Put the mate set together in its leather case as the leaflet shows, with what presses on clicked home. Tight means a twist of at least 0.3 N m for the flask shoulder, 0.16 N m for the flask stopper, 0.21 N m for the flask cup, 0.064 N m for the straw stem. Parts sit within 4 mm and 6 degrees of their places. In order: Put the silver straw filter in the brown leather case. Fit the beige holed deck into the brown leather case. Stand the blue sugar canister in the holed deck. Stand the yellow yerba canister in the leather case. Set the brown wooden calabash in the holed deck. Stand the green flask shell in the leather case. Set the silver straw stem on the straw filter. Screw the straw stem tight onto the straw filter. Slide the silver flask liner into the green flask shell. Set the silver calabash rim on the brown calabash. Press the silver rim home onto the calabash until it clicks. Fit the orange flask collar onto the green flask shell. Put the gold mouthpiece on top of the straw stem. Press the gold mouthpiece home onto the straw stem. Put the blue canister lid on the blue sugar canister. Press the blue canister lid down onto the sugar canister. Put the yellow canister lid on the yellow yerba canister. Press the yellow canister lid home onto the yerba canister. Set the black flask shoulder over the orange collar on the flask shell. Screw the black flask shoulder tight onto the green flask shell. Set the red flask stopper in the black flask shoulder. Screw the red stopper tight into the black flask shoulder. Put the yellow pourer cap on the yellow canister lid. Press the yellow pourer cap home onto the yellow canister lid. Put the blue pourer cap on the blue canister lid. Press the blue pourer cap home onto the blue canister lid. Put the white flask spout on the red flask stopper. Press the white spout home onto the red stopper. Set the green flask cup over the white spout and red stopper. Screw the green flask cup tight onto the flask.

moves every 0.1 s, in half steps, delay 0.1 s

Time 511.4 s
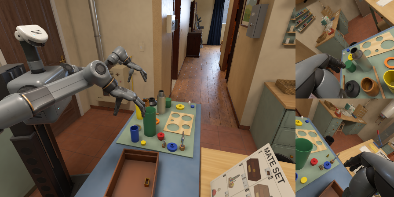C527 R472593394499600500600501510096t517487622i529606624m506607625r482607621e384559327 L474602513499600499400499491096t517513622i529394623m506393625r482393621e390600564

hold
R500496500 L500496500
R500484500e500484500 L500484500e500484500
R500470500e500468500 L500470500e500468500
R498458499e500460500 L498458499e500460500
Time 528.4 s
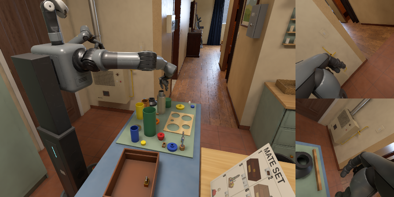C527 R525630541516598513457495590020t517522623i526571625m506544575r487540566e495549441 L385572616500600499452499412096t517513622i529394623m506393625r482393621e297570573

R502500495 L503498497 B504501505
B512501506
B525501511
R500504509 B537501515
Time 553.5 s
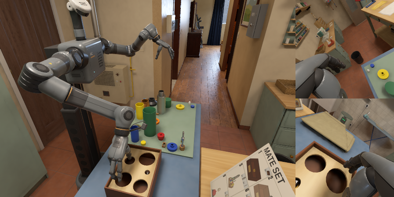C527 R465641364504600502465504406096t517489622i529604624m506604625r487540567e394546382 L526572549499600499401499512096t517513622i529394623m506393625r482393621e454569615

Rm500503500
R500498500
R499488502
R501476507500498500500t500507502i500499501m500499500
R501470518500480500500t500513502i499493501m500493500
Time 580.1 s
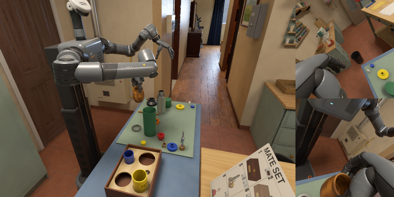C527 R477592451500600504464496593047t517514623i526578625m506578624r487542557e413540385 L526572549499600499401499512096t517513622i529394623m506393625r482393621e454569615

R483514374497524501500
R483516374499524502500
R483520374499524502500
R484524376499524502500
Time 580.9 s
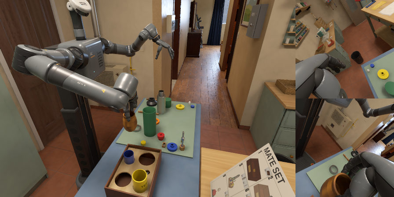C527 R470601399500600504499496600047t517514623i526578625m506578624r487542557e393531384 L526572549499600499401499512096t517513622i529394623m506393625r482393621e454569615

R486536381498526499500
R485538388500524500500t504527495r500501499
R487544404499522502500
R489554423497520501500
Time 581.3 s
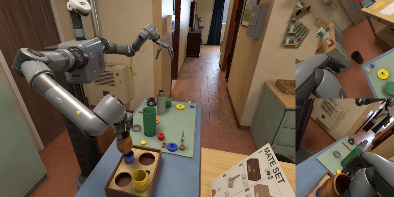C527 R466610369501600504520496598047t518514623i526578625m506577624r486543556e395537383 L526572549499600499401499512096t517513622i529394623m506393625r482393621e454569615

R493564442497512501500e528540497
R496568461
R500558480498500499500
R501546494
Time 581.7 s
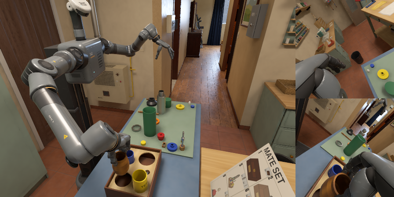C527 R464624357501600503527497596047t518513624i526577625m506577624r486543556e400547383 L526572549499600499401499512096t517513622i529394623m506393625r482393621e454569615

R500526500
hold
Rt501528495
hold
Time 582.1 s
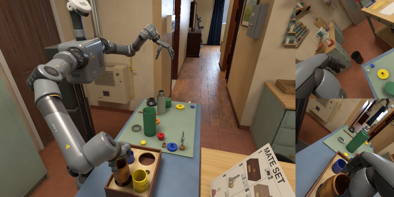C527 R464628357501600503527497596047t518513624i526577625m506577624r486543556e401549383 L526572549499600499401499512096t517513622i529394623m506393625r482393621e454569615

hold
hold
R504508502
R505516502
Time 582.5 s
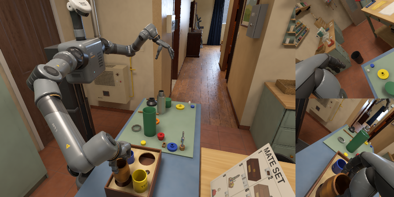C527 R464629357501600503527497596047t517513624i526577625m506577624r486543556e401549383 L526572549499600499401499512096t517513622i529394623m506393625r482393621e454569615

R504524502499500502500
R500528500
R499530502
R498530499
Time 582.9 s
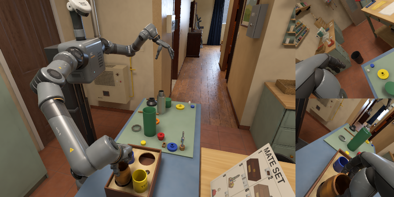C527 R465634357500600502527498596047t517513624i526577625m506577624r486543556e403552383 L526572549499600499401499512096t517513622i529394623m506393625r482393621e454569615

R499530502
R500528500
R500522500
R500514500
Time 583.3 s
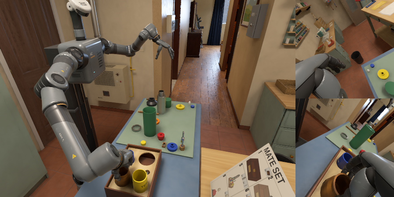C527 R465641357500600503527498596047t517513624i526577625m506577624r486543556e405557384 L526572549499600499401499512096t517513622i529394623m506393625r482393621e454569615

hold
hold
hold
hold
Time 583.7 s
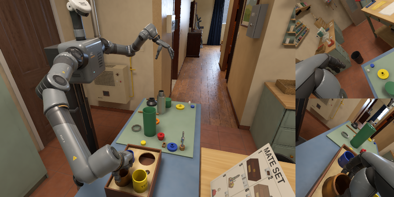C527 R465642357500600502527498596048t517513624i526577625m506577624r486543556e405558384 L526572549499600499401499512096t517513622i529394623m506393625r482393621e454569615

Rt501515498i500493499m500493498
R500500500t500499500i500499500m500499500
Ri500501500m500501500
Rt500499500i500502500m500502500
Rt500499500i500502500m500502500
Rt500498500i500503500m500503500
Rt500493500i501508500m500508500r500498504
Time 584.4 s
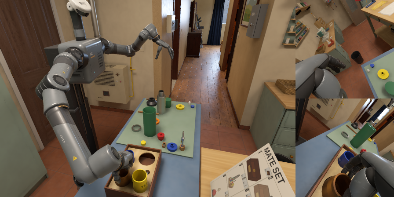C527 R465642357500600502527498596054t517510624i527580625m506580624r486543556e405558384 L526572549499600499401499512096t517513622i529394623m506393625r482393621e454569615

R500496500i501509500m500509500r500497506
R500480500t500496500r500498508
R502460505
R507444523500502500500t500494500i501506500m500507500r500500504
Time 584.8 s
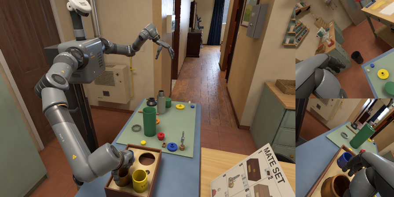C527 R465638358500600502527498596068t517504624i527589625m506589624r487540564e404554383 L526572549499600499401499512096t517513622i529394623m506393625r482393621e454569615

R513438543500506500500t500489500i501511500m500512500
R521444569500512500500t500490500i501510500
R527454589500518500500r500500501
R533460601500520500500
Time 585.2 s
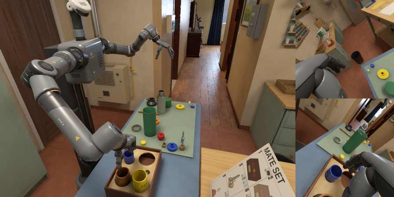C527 R470626372500600501535499593091t517493624i528600625m506600625r487540566e396541383 L526572549499600499401499512096t517513622i529394623m506393625r482393621e454569615

R537464607502520501500
R537468611503520499500
R536468613501520498500
R537466611500520500500
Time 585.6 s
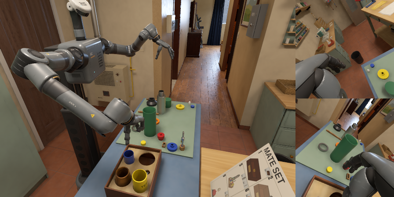C527 R478618396500600501550499587091t517493624i529601625m506601624r487540567e392533384 L526572549499600499401499512096t517513622i529394623m506393625r482393621e454569615

R537466611500518500500
R539468612503518499500
R537468611502520501500
R536470609500520500500
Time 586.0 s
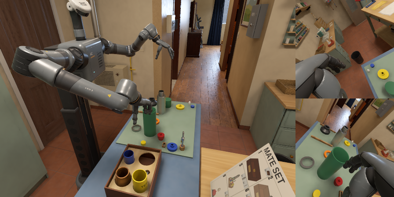C527 R486611421499600501562500579091t517493624i529601625m506601624r487540567e394533384 L526572549499600499401499512096t517513622i529394623m506393625r482393621e454569615

R535476602500520500500
R529490590502518501500
R523504574502514501500e543512502
R515516549e534510502
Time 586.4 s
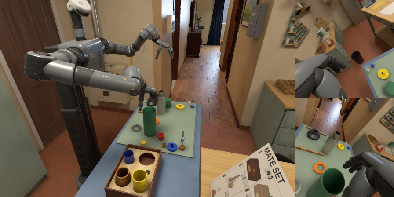C527 R493609441499600500571500570091t517493624i529601625m506601624r487540567e403536384 L526572549499600499401499512096t517513622i529394623m506393625r482393621e454569615

R507520523e520516500
R502516505e505512498
R500506500501502498500e502500501
Re498498499
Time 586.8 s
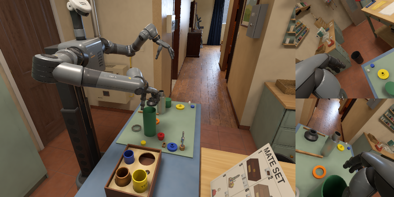C527 R494612444500600501572500569091t517493624i529601625m506601624r487540567e406538384 L526572549499600499401499512096t517513622i529394623m506393625r482393621e454569615

R500498500500500500500
hold
R498504499
R496518498
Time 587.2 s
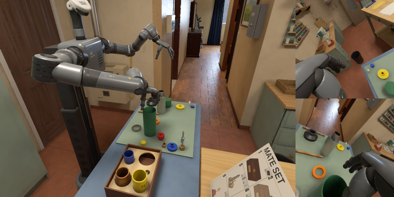C527 R494612444500600501572500569091t517493624i529601625m506601624r487540567e406539384 L526572549499600499401499512096t517513622i529394623m506393625r482393621e454569615

R497536497501500498500t500503500i500498500m500497500
R499546497t500505500i500495500m500495500
R498548499t500505500m500495500
R500534500t500504500i500496500m500495500
